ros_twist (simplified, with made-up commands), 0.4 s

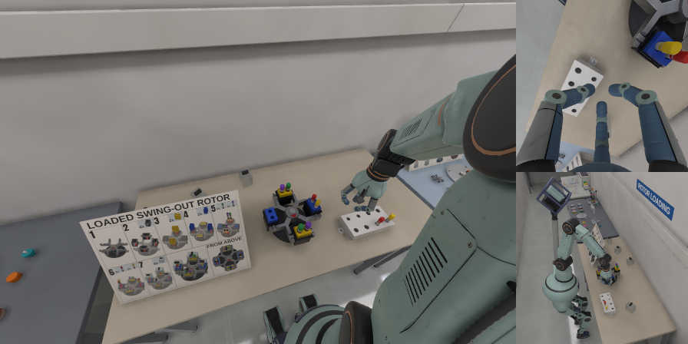R 285 -228 167, 2 3 -100, 100 3 2, 25, tips 0 -21 147, 17 10 146, -18 10 147. Base. Camera 51 189 683, 66 -19 -73, -27 -96 0

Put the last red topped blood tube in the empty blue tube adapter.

twist: {linear: {x: -0.091, y: -0.204, z: -0.045}, angular: {x: -0.03, y: 0.02, z: 0.08}}
gripper: {position: 0.024}
thumb: {thumb_x: 0.000, thumb_y: 0.000, thumb_z: 0.000}
index: {index_x: 0.000, index_y: 0.000, index_z: 0.000}
middle: {middle_x: 0.000, middle_y: 0.000, middle_z: 0.000}
cmd_vel: {linear: {x: 0.000, y: 0.000}, angular: {z: 0.000}}
